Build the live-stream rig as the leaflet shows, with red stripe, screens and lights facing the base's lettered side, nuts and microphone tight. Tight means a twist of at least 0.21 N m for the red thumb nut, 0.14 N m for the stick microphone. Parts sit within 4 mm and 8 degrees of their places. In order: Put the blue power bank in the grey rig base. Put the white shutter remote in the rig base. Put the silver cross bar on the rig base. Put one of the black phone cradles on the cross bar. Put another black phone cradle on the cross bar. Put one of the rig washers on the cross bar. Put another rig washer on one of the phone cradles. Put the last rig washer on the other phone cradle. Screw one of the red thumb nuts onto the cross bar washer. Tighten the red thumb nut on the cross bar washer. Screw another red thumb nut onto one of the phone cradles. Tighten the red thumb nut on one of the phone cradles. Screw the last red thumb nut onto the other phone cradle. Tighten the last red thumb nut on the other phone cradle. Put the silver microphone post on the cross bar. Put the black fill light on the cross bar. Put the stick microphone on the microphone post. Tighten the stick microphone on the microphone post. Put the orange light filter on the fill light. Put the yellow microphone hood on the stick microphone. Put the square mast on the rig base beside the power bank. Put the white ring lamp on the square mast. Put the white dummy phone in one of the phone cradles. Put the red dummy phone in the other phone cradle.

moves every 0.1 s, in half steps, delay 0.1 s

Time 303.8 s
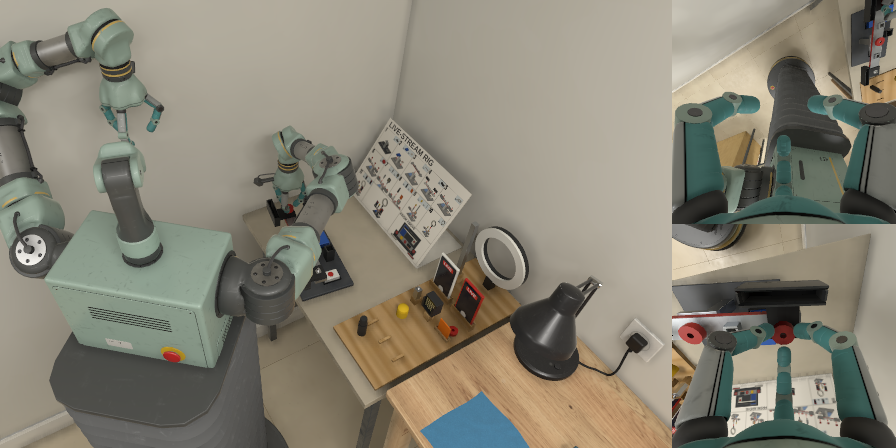C547 R479788542500600500513500599025t500479646i518510646m483510647e511706482 L397688492500600499583500556059t500538639i532481639m468481639e333657484

R502500496500524500500t500503501i498499501m502498501
R500498496500568500500t500497501i499499502m497501501
R500500496500610500500t500499500m500499500
R500502496500634500500t500504499i496498499m505496498
R502500496500642500500t500507498i494498497m508494497
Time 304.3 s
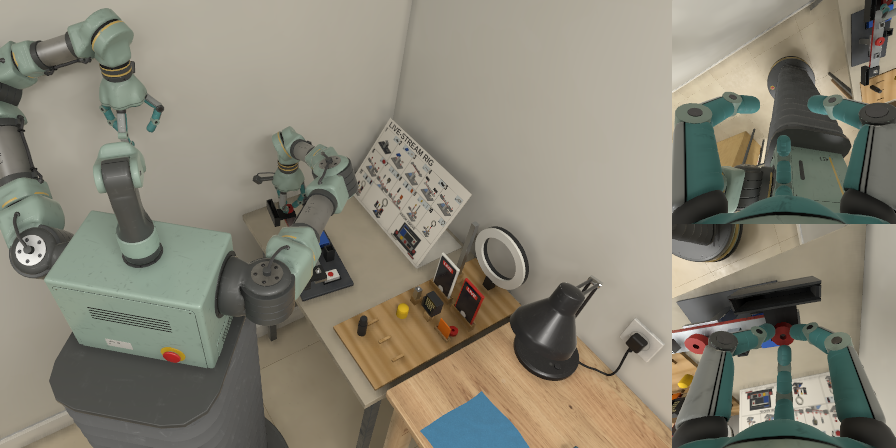C547 R479789542500600500538500592022t500479647i515507647m484510647e510707482 L397688492500600499583500556059t500538639i532481639m468481639e333657484

R502500496500644500500t500506498m508494496
R502502494500644502500t500504498i494499497m508494496e500522498
R500502494500644502500
R498502494500644500500
R498502494500644500500
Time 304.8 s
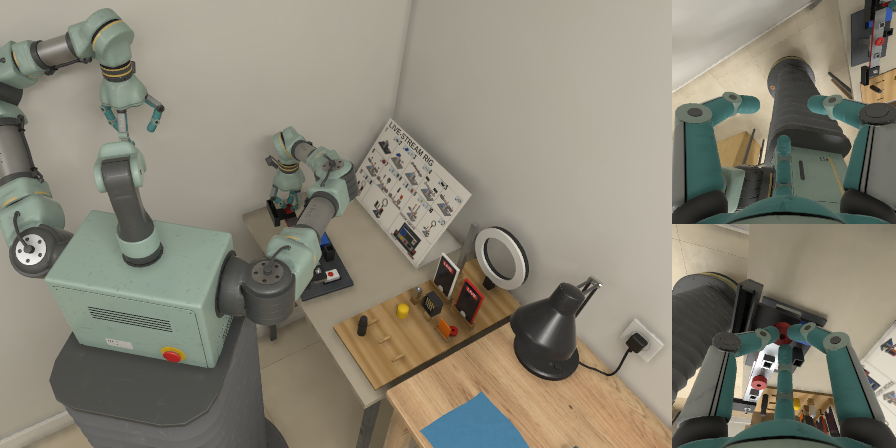C547 R480789542500600500599500514015t500485645i514505645m486510646e512709481 L397688492500600499583500556059t500538639i532481639m468481639e333657484

R496500496500644500500
R498500496500644500500
R498500498500644500500
R498500498500644500500
R496500498500644500500
